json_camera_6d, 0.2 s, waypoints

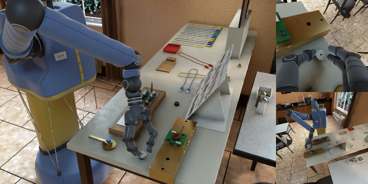R 19 227 1101, 16 98 -8, -85 10 -52, 35, tips 0 -29 176, 15 28 178, -15 28 178. Base. Camera 816, -1 -85 -52
{"arm": {"position": [0.019, 0.227, 1.101], "rotation": [0.502, -0.148, -0.852, -0.850, 0.098, -0.517], "gripper": 0.035, "thumb": [0.000, -0.029, 0.176], "index": [0.015, 0.028, 0.178], "middle": [-0.015, 0.028, 0.178]}, "base": [0.000, 0.000, 0.000]}

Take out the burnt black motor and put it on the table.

{"arm": {"position": [0.019, 0.192, 1.081], "rotation": [0.434, -0.052, -0.899, -0.899, 0.042, -0.436], "gripper": 0.030, "thumb": [0.000, -0.025, 0.176], "index": [0.015, 0.024, 0.178], "middle": [-0.015, 0.024, 0.178]}, "base": [0.000, 0.000, 0.000]}
